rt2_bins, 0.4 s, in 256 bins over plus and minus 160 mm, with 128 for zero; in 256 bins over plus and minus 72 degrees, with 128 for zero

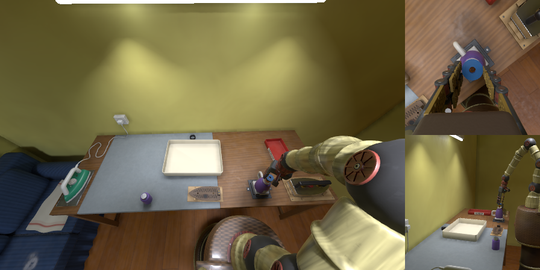R 388 -184 215, 17 -11 -98, -52 -85 0, 41. Base. Camera 51 194 969, 64 3 -76, 5 -100 0

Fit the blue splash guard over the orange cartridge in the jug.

0 128 128 112 128 128 128 190 128 128 128
